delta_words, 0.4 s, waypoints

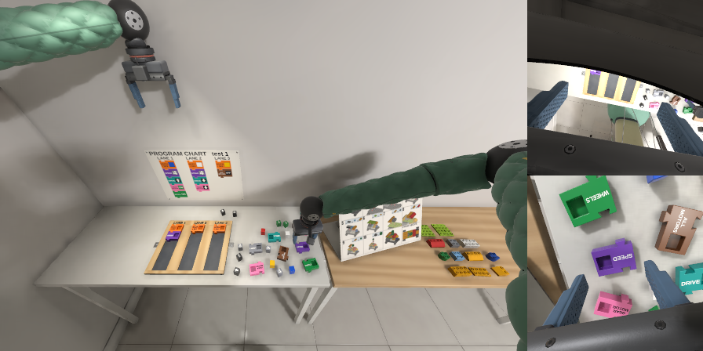R 175 699 415, 0 100 0, -99 0 -11, 70. L -348 186 607, 0 100 0, 100 0 0, 110. Camera 761, 0 63 77, 100 0 0

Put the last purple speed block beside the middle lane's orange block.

R left 1 down 42 L up 1 near 1 tipaway 0
